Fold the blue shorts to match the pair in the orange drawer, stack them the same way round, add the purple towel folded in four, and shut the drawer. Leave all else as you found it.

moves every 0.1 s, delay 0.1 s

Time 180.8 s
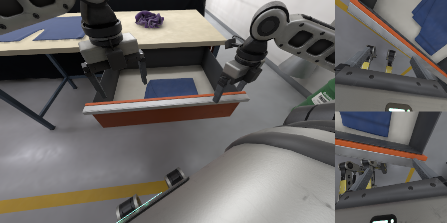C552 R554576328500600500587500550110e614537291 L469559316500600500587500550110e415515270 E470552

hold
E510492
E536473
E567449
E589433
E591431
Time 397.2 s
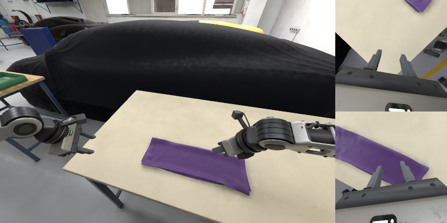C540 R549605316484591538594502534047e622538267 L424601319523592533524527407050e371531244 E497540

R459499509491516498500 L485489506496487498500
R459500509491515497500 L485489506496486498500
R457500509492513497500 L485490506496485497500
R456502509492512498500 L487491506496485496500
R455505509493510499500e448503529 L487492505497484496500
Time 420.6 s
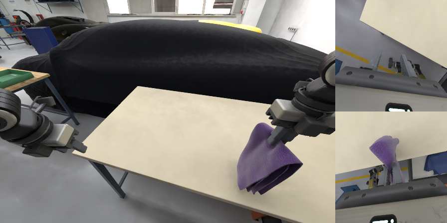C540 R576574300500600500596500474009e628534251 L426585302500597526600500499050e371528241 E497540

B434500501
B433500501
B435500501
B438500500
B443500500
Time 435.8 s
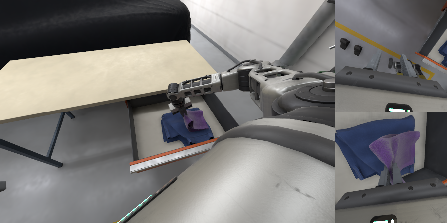C552 R524642354534594510590465526009e567558330 L398581254486597522585500552050e384524173 E465552

R487512497501500496500
R487513496501500496500
R488514496501500497500
R489514497501500497500
R489514497501500496500e479508499
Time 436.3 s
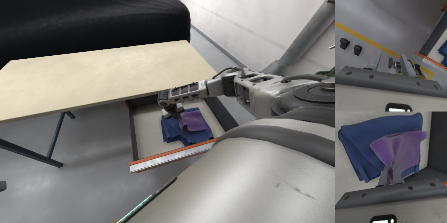C552 R517649352540591511588459525009e556564330 L398581254486597522585500552050e384524173 E464552

R490515497502500496500
R490515497502500496500
R492516497501500496500
R493516498501499496500
R494517499501500496500
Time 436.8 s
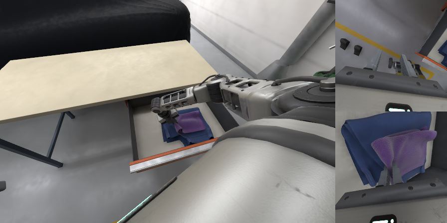C552 R512657350546588513585452524009e545569328 L398581254486597522585500552050e384524173 E464552

R495517499501500496500
R497514499501500497500
R498509499501500498500
R499504500
hold
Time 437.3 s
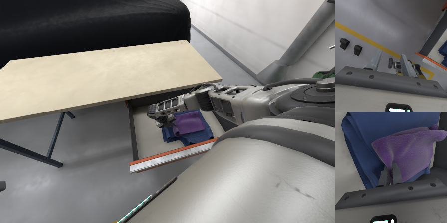C552 R510665350551585514582447523009e536575324 L398581254486597522585500552050e384524173 E465552

hold
hold
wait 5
R497499499500500500510
R494498498500500500516
R491497498
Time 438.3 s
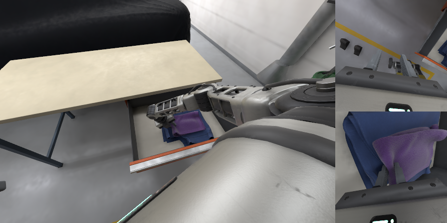C552 R509665350551585514582447523025e536575324 L398581254486597522585500552050e384524173 E464552

R491496498500500500512
R490496497
R490495497500500500511
R490495497
R490495497
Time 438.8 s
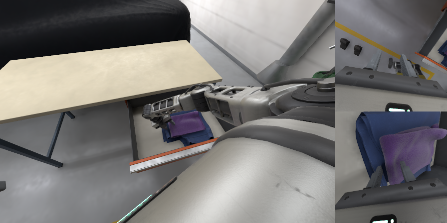C552 R504663348551585514582447523048e532575323 L398581254486597522585500552050e384524173 E465552

R490494497500500501500
R491490498499500502500
R491485498499500503500
R492481498499500504500e509488510
R494475496498500506500
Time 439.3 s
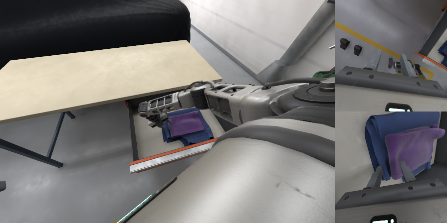C552 R498657347548587514583450524048e532573325 L398581254486597522585500552050e384524173 E464552

R499470495498500508497
R504467491498500510500
R509465487498499511497
R514466482499499512500
R518470477500499512496
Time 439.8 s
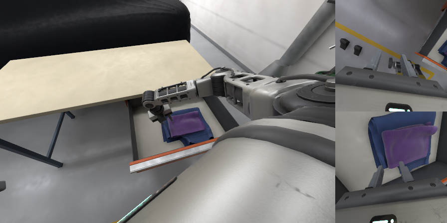C552 R500640342531594512591467526042e548564331 L398581254486597522585500552050e384524173 E464552

R522476472501499512500
R525481469501499512496e547482492
R526487467501499511500e544482489
R525491468501499510496
R521495473501499508500
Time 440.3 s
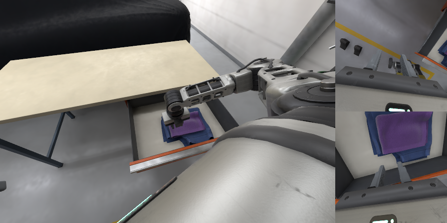C552 R513629326510598514595487527030e574555328 L398582254486597522585500552050e384524173 E464552

R516498480501500505500
R508500489500500502500
hold
hold
R506500494500500501500
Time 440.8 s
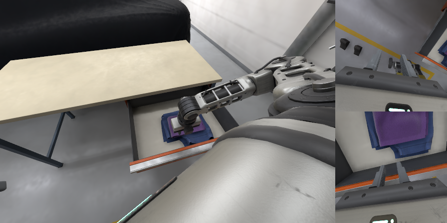C552 R518628319503599515596493527030e584551324 L398582254486597522585500552050e384524173 E465552

R513500487
R520502480500500502500
R523503477500500502500
R525503475500500503500
R525504474500500503500
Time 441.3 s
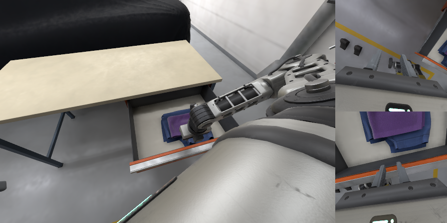C552 R527629310500599516596496527030e591548320 L398582254486597522585500552050e384524173 E464552

R524508474500500502500
R523512475500500502500
R521516477501500502500
R518521480
R512528487
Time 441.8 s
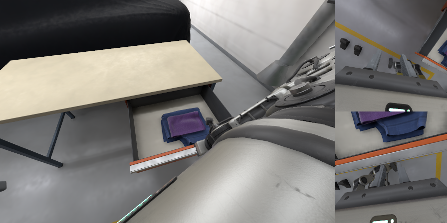C552 R540635297496599517596500527030e599543313 L398582254486597522585500552050e384524173 E465552

R507532494
R504528498
R502519499500500500500
R500509500
hold
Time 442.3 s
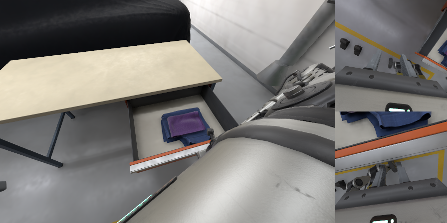C552 R543648294495598517596500527030e596551313 L398582254486597522585500552050e384524173 E464552

hold
hold
R499500504
R498500507501500500500e498498504
R498500508
R497500509501500501500
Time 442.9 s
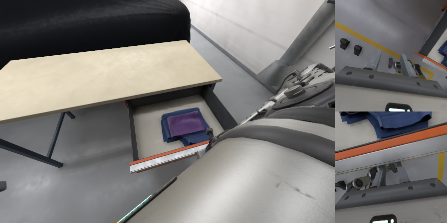C552 R542649296495598517596500527030e596551313 L398582254486597522585500552050e384524173 E464552

R497500511501500501500
R496500513
R494500520503500500500
R492500526504500501500
R492500529504500501500
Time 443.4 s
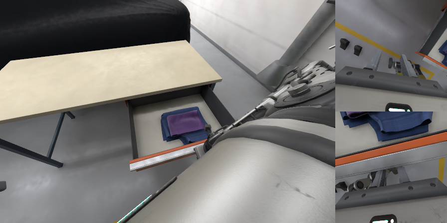C552 R541649301495598518596500527030e595550315 L398581254486597522585500552050e384524174 E464552

R491500532504500501500
R490500535504500501500
R490500536504500501500
R489499537505500501500
R489499537505500501500
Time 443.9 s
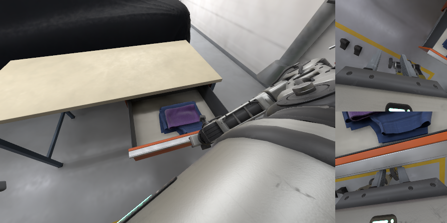C552 R537649315493597523596500527030e594549316 L398581254486597522585500552050e384524174 E464552

R489499538505500502500
R489499538505500502500
R489499538505500501500
R490499537504500501500e491500508
R490498537504500501500
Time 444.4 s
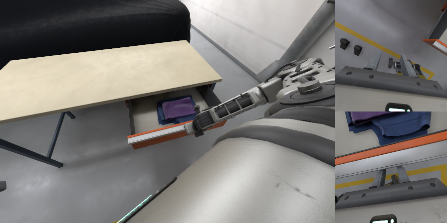C552 R532649333492595530596500527030e591550318 L398581254486597522585500552050e384524174 E465552

R490498537505500501500
R489498537505500501500
R490498537505500501500
R489498537505500502500
R490498537505500502500
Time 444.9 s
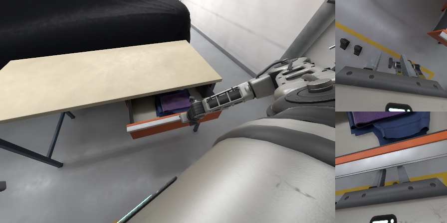C552 R527649350490593535596500527030e587552322 L398581254486597522585500552050e384524174 E464552

R490497537505500501500
R490497537505500501500
R489497537504500501500
R489497537504500501500
R490497535505500502500
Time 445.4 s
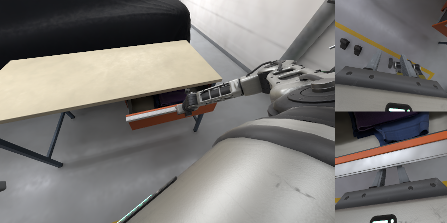C552 R522650367489591541596500527030e581555325 L398581254486597522585500552050e384524173 E465552

R491496531e487501507
R492496528504500501500e487500507
R492496526504500501500
R493496523503500501500
R494496520503500501500
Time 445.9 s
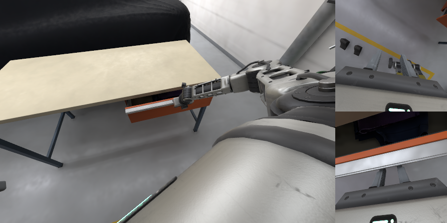C552 R518650381487588545596500527030e574556328 L398581254486597522585500552050e384524173 E465552

R495496517503500501500
R496496514
hold
hold
hold
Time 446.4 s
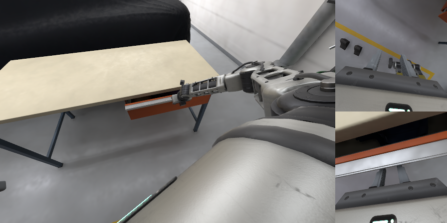C552 R516650387487587547596500527030e570557329 L398581254486597522585500552050e384524173 E464552

R498496507
R497496509
R497496511
R497496510
R497496510
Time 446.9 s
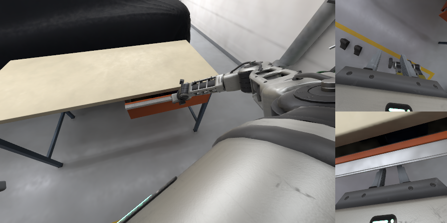C552 R516650389487587547596500527030e569558329 L398581254486597522585500552050e384524173 E465552

R497496510
R497496510
R497496509
R498496508
R498496508
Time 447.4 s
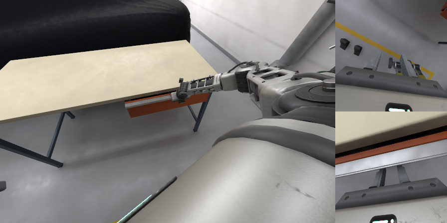C552 R515650392487587547596500527030e567558330 L398581254486597522585500552050e384524173 E465552

hold
hold
hold
R498496506
R498496508
R497496509
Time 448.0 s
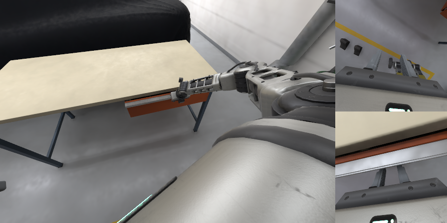C552 R515650393487587547596500527030e566558330 L398581254486597522585500552050e384524173 E465552

R497496509
R498496508
R498496507
R498496506
R498497505
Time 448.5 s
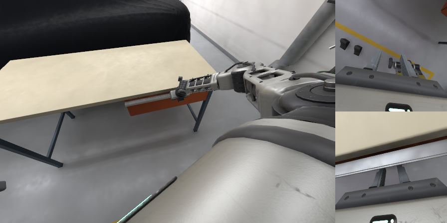C552 R514649396487587547596500527030e564559330 L398581254486597522585500552050e384524173 E465552

R499498503501500500500
hold
hold
R499498503
R499498505
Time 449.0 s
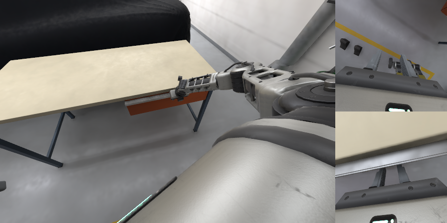C552 R513649397487587548596500527030e563559331 L398581254486597522585500552050e384524173 E464552

R498498506
R498498507
R497498509
R497497510
hold
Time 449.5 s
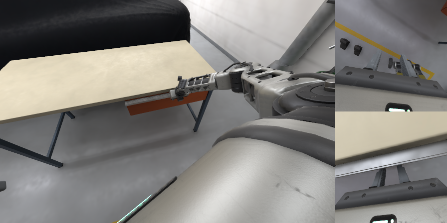C552 R513650397487587547596500527030e562559331 L398581254486597522585500552050e384524174 E464552

hold
hold
R498496499502500501504
R500497489501500501511
R505498473
R514500462498500499517e527491493
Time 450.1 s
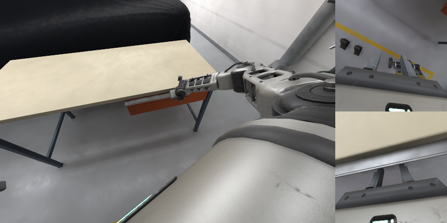C552 R513649395486587548596500527041e565559330 L398581254486597522585500552050e384524173 E464552

R519495462497500499500e530486493
R522489465496500499514
R523484467495500499500
R522480469495500499511
R522479470496500499500
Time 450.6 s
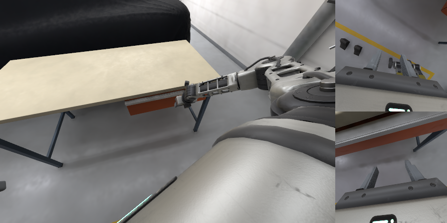C552 R523644376488589543596500527072e581551326 L398581254486597522585500552050e384524173 E465552

R523479471496500499509
R523477473496500499500
R523475474496500498507
R522474475496500499500
R522474476496500499508
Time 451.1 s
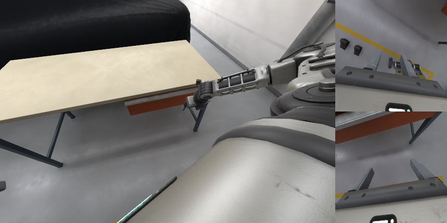C552 R536632361490593537596500527099e595539318 L398581254486597522585500552050e384524173 E464552

R522473476496500499500
R521474477496500499503
R517479483
R512486489498500499500
R506493494
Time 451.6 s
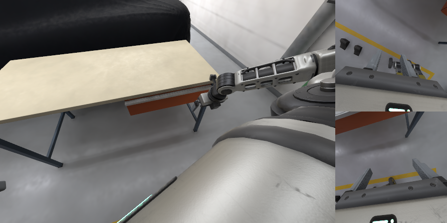C552 R547618349491595531596500527110e606526306 L398581254486597522585500552050e384524173 E464552

hold
hold
hold
hold
hold
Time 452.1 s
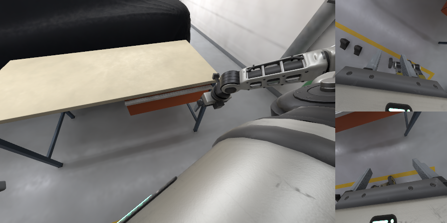C552 R548616347492595530596500527110e607525304 L398581254486597522585500552050e384524173 E464552

hold
hold
hold
hold
hold
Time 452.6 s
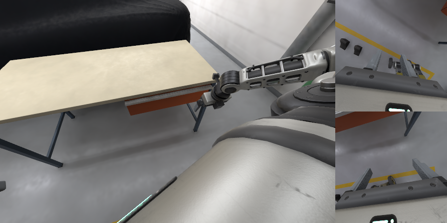C552 R548616347492595530596500527110e607525304 L398581254486597522585500552050e384524173 E464552

done
